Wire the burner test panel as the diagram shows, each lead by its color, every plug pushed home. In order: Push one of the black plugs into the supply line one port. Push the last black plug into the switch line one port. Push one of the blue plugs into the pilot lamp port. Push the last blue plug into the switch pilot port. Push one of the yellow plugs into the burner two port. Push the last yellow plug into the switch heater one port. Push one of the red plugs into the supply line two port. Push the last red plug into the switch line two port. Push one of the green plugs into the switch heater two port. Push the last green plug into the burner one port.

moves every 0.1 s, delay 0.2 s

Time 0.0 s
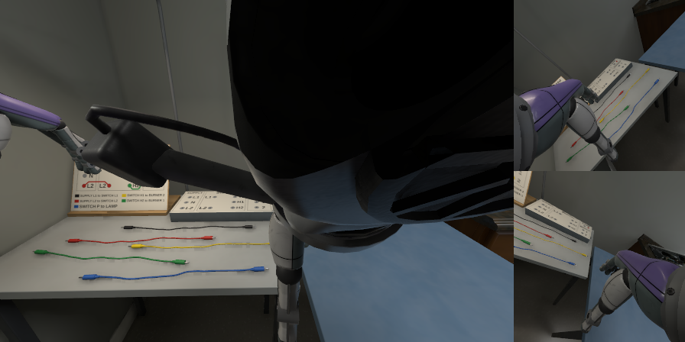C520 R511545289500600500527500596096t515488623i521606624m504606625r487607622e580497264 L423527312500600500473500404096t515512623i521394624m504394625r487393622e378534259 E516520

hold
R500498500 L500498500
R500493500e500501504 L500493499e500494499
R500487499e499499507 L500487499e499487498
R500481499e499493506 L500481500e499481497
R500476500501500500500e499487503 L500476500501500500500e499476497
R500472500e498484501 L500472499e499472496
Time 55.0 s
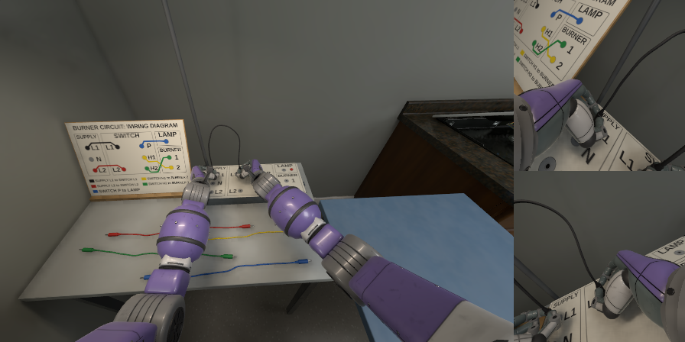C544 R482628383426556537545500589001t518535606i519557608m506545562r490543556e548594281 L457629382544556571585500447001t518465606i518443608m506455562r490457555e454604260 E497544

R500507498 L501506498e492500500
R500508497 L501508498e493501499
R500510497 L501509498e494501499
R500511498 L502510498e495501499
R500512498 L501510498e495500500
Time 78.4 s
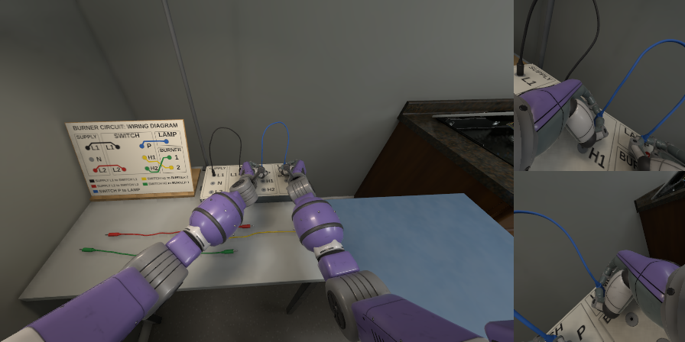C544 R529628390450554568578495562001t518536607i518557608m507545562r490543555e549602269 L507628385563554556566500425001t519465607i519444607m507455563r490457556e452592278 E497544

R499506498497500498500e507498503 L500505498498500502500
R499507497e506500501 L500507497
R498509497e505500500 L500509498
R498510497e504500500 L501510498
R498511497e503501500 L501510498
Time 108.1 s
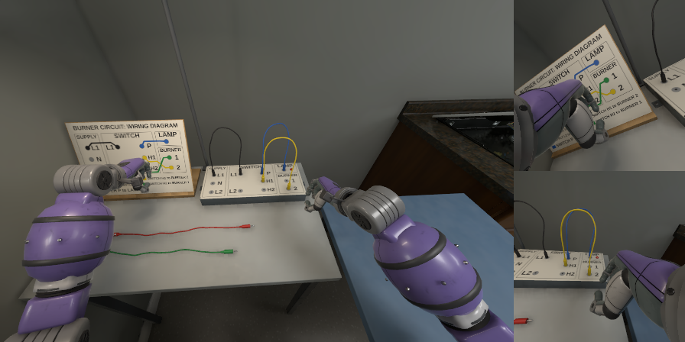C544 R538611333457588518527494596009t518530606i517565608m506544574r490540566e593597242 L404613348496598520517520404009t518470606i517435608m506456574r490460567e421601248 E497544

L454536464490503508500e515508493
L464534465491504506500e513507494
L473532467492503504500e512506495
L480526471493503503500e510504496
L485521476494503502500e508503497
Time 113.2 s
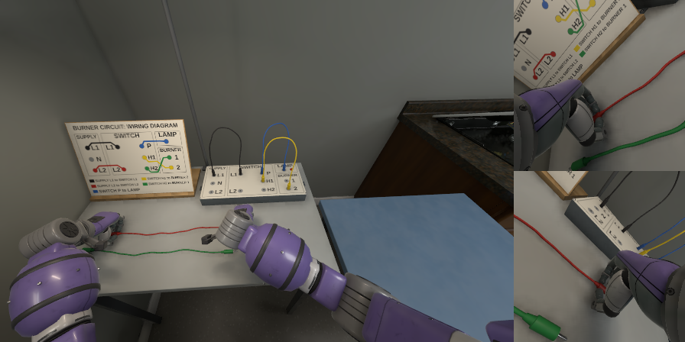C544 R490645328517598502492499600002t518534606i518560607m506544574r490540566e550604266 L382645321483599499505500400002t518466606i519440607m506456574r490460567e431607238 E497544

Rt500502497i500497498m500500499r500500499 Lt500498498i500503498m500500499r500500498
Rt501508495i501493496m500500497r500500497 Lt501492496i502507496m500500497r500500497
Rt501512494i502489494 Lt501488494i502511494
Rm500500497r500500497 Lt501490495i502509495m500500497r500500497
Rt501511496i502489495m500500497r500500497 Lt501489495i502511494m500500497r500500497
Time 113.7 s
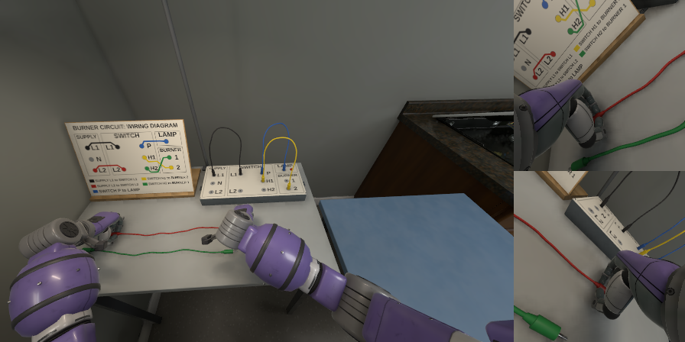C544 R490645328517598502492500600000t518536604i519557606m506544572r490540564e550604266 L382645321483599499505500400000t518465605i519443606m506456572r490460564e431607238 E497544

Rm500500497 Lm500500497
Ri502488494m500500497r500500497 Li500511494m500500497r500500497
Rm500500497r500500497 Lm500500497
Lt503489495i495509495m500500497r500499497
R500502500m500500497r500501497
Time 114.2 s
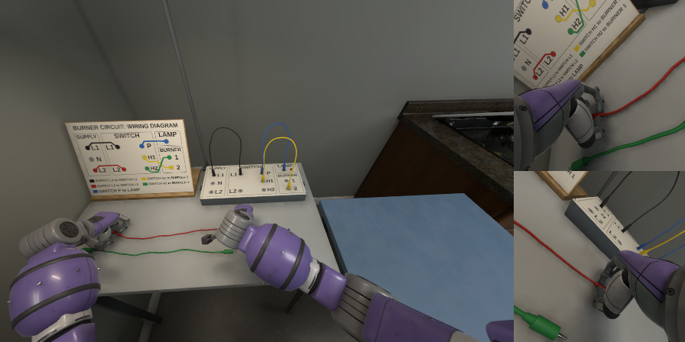C544 R490645328517598502492499600000t518536605i521557607m506544568r490540560e550604266 L382645321483599499505500400000t516464605i526445606m506456568r490460560e431607238 E497544

Lt504489495m500500497r500499498
hold
Rt503511495m500501498r500501499 Lt504489495i497511494m500499498r500499498
R500500500 L499500500
R499493500 L500493500500499500500
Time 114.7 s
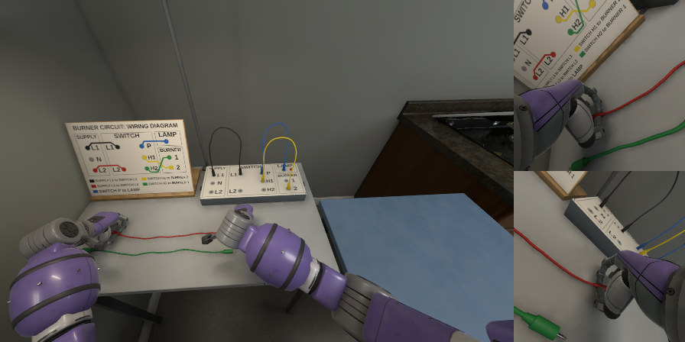C544 R490645329517599502492499600000t516537605i524556607m506544564r490542557e550604266 L382645321483599499504500400000t517464605i524444607m506456563r490458557e431607238 E497544

R498484500499502500500 L501483501500497500500
R494471500500507500500t504506497i497492495r500501499 L506470501500493500500t504491495i497510493r500499500
R489461500500511500500t504503499i496495497 L512460501500489500500t504495498i496506496m500500499e499499502
R486455500500513501500t504504498i497494496 L516455502500487499500t503496498i497506496e499498505
R487454501500514503500t503506497e476486518 L519457503500487497500t502494497i501506497e502498512
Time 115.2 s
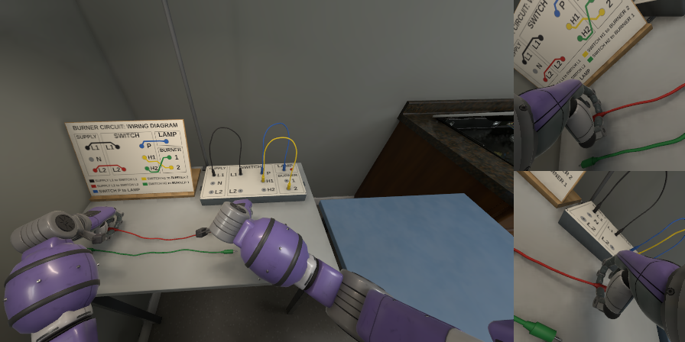C544 R488633328517599500501500600000t518536606i521557608m506545563r490543556e544602268 L385633321483599498514500401000t519464606i519444607m506455563r490457556e431607239 E497544

R491459502501513508500t501508496i500493495e488487519 L527461505502488493500t500492496i501507496e502498513
R495468505503510512500t501510495i501492495e500491515 L535467507504490489500t501490495i502508495e497498509
R499478506504507514500t501511495i502491495e510496508 L539477509505493486500t501489494i502509494e498498505
R502485506504505516500t500507497i501494497e514501500 L540485510506496484500t501488494i502510494m500500501e501499502
R503489507504504517500t500504498i500496497 L540489510507497483500i502511494e501500499
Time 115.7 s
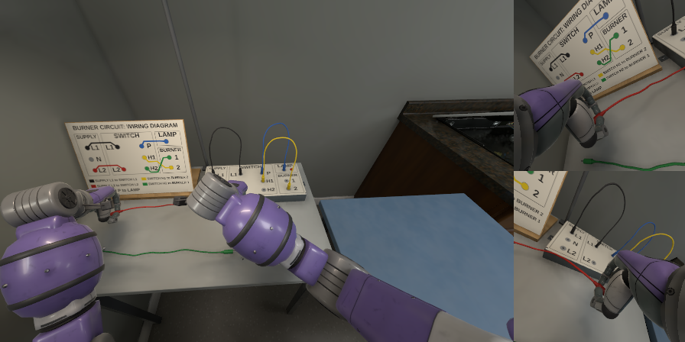C544 R483614330500600502522498598000t520536606i520556607m506545563r490543555e540597275 L401614324498600501534501406000t520465606i519444607m506455562r490457556e431607243 E497544

R503490507505504517500i499495497 L541489509507497483500t500487494i502512494e503502498
R503489507505504517500i500495497 L541489509507497483500e504502498
R503490507505504516500 L540490510507496483500t501489495i499511494e503501497
R503489507505504516500e516504493 L541489510507496483500t502491495e499500494
R503490507505504517500e522501497 L541490510507497483500t503489494i498511492e502501495
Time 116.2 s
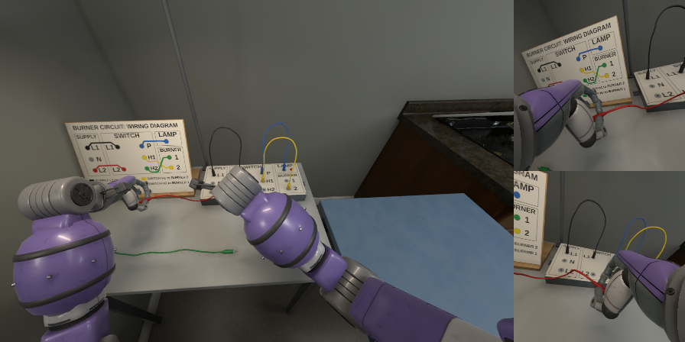C544 R483608334470595511529498596001t520535606i519557607m506545563r490543555e547601271 L424608330528595515541502409000t518464606i523444608m506455563r490457556e433607242 E497544

R503491507505504517500e524501497 L539491510507497484500t503488494i501512492e504502495
R502493508505503517500e522501495 L536493511507497484500t502487493i501513491e503502494
R502496511506503517500e517503491 L531495513508497484500e500501493
R502499514506503516500e513506487 L525498515508497484500i502512493e498501492
R503503516506503516500t500505498 L518502517508497484500e499501493
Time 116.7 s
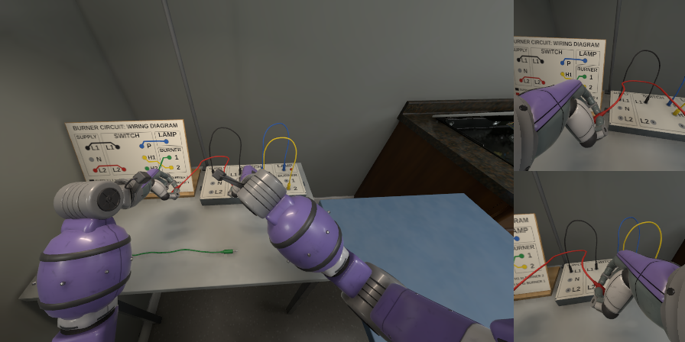C544 R484603339443579523536499593001t520535606i519557607m506545563r490543555e558602268 L446603337553580529547501412000t520464606i519444608m506455563r490457556e434608240 E497544

R503505519507503516500t499507497i501494497 L513505519509497484500e502501494
R503508521508503516500t500508496i502493496 L509508521510497484500i498513491e506502496
R504509522508503516500t500509496i502491495 L507509522510498485500e505502498
R504509522507503516500t501510495i502490494 L506509523509497485500e502500501
R502510522507503516500t501511494i502489493 L506510523509497485500e502500503
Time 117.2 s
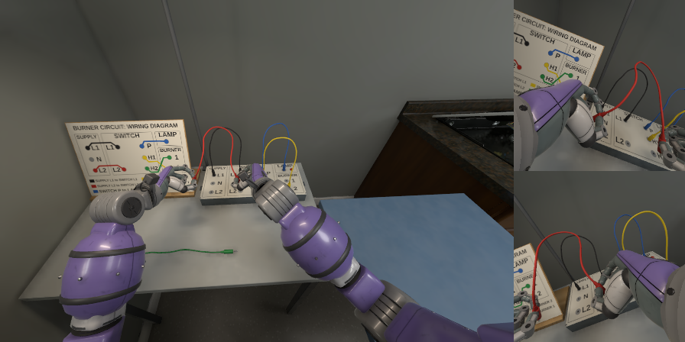C544 R484605350424555535541499591000t519535606i519557607m506545563r490543555e561605261 L454605348572555543551500414000t518464606i521444608m506455563r490457556e435609237 E497544

R500517521507503515500 L507516522509497486500t503487493i502512492e498499503
R498524518506502512500t500512494i500488493 L508524519507497489500e496499504
R495528512504501507500i496488492 L507529514505498494500e498499504
R493531507501501503500 L507532509502499497500
R492528504500501501500t503512495 L506528505
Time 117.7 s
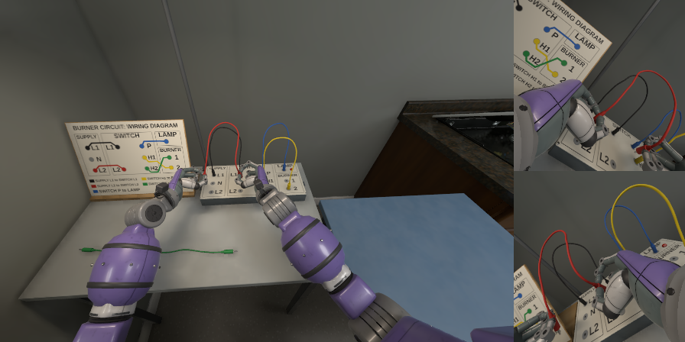C544 R484612360415533542544500590000t517536605i525556607m506545563r490543555e557607257 L458612359579532552555499416000t520464606i518444608m506455563r490457556e434608239 E497544

R494522503 L505522503
R497512501t503511495i502489493 L502512502t500491496i502508495m500500499
Rt502510495i502490494 Lt499495498i501505497
Rt501505497i501494496m500500499
R500500500t501505498
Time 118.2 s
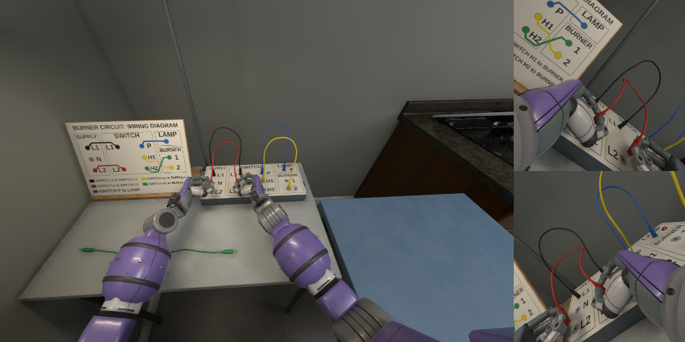C544 R481623362415531543545500589000t519536606i520557608m506545563r490543555e550608256 L460623361579531552555500417000t521464606i519444608m506455563r490457556e433608241 E497544

hold
Ri500494497
hold
hold
hold
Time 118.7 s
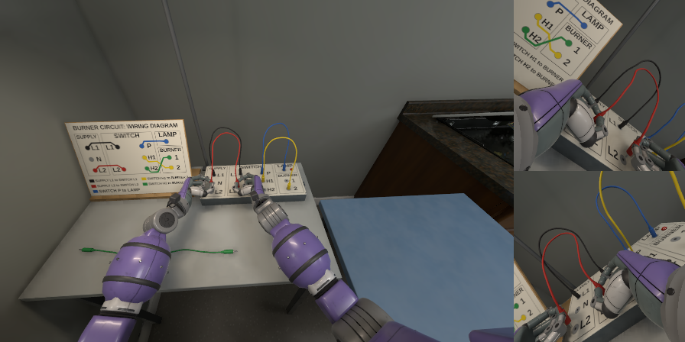C544 R481623362415531543545500589000t520535607i519556607m506545562r490543555e549608256 L460623361579531552555500417000t520464606i518443608m506455562r490457556e433608241 E497544

hold
hold
hold
hold
hold
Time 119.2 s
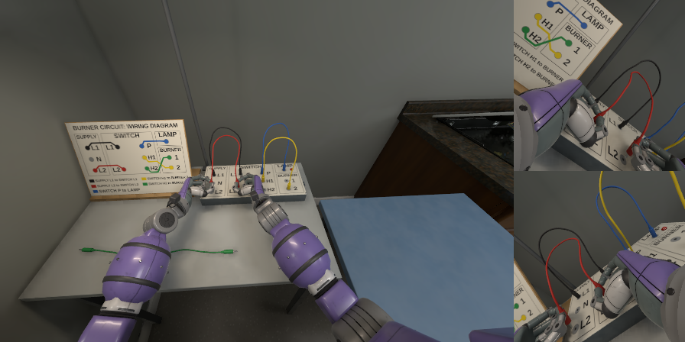C544 R481623362415531543545500589000t520535607i519556608m506545562r490543555e549608256 L460623361579531552555500417000t520464606i518443608m506455562r490457556e433608241 E497544

hold
Rt499505498
hold
hold
R501500500504500499500 L501501500501500501500
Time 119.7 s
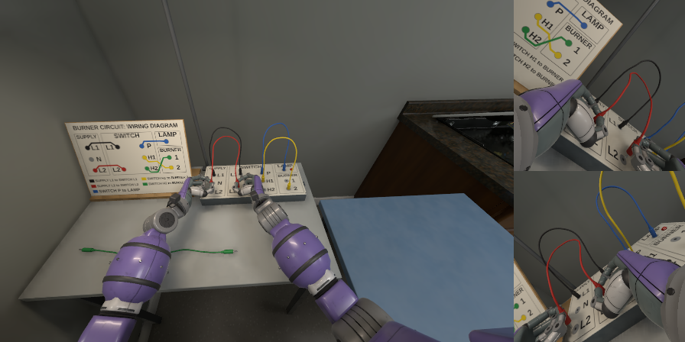C544 R481623362415531543545500589001t519535607i519557608m506545562r490543555e549608256 L460623361579531552555500417000t520464606i518443608m506455562r490457556e433608241 E497544

R503500501508500497500 L501502500503500502500
R503502501507500496500 L500503500504500502500
R501502501 L499502500504500503500
R500503500 L500502500
R500503500 L500503500
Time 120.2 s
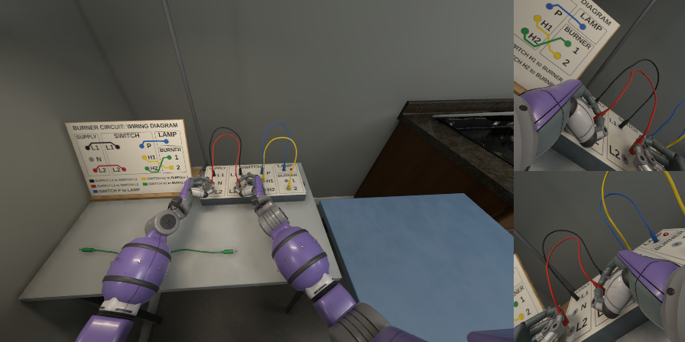C544 R482624362416531545545491589001t519535607i519557608m506545562r490543555e547608254 L461624361578531554555506417000t520464606i518443608m506455562r490457556e431607241 E497544

R500504500 L500504500t499495497i502506496
R500504500 L499505500
R500505500 L499505500
R500505500 L500504500
R501505499 L499505499500500501500t499493497i500507496m500500501
